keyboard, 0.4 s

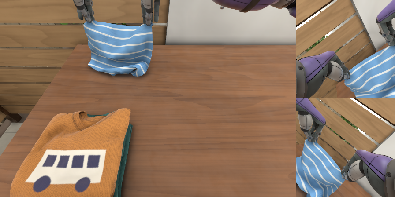R -2 159 458, -4 97 22, -18 -23 96, 0, tips 14 41 124, 22 48 125, 4 49 125, -13 47 122. L -185 159 479, 4 97 23, -15 24 -96, 0, tips 16 -43 125, 21 -52 126, 4 -49 127, -13 -47 122. Base. Head 0 49. Camera 349, 0 75 66, 100 0 0

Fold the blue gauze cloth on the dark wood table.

R> d19 r39 s15 i2 e2 L> d13 r37 s25 i2 q1 l1
